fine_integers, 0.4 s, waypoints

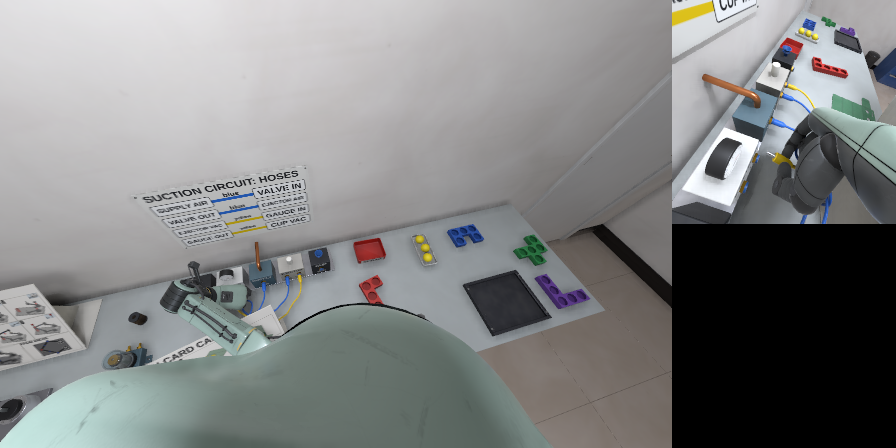R 250 482 111, 9 37 -93, 46 -84 -29, 0, tips 22 41 127, 25 67 130, 8 54 76, -14 52 67. Base. Head 20 55. Camera 98 25 993, 54 20 -82, 35 -94 0
25047,48151,11062,-27097,-6384,-2467,31,2165,4130,12715,2459,6729,13026,840,5413,7614,-1351,5156,6691,0,0,0,3534,9531

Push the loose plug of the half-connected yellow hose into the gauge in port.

21238,51032,6012,-27675,-7689,184,0,2564,6189,11643,2872,4769,11703,842,5334,7668,-1348,5160,6684,-5,-1,1,3531,9531
